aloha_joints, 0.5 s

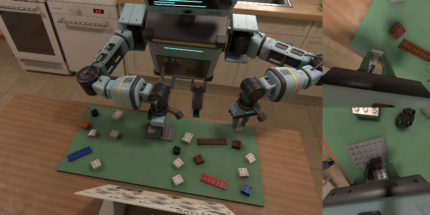R joints 106 23 -80 107 78 -98 -8, 454 -55 36, 0 1 -100, 100 0 0, 47. L joints 119 68 -92 134 -93 88 -90, 375 280 53, 0 0 -100, 40 -92 0, 31. Torso joints 351. Base. Camera 1080 52 843, -68 -11 -72, -17 99 1
[2.075, 1.187, -1.607, 2.347, -1.627, 1.533, -1.571, 0.28, 1.858, 0.401, -1.393, 1.869, 1.367, -1.705, -0.143, 0.42, 0.351, 0.000, 0.000, 0.000]

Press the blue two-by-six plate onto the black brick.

[2.110, 0.695, -1.597, 2.148, -1.579, 1.553, -0.724, 0.15, 1.900, 0.503, -1.347, 1.859, 1.424, -1.732, -0.334, 0.28, 0.351, 0.000, 0.000, 0.000]
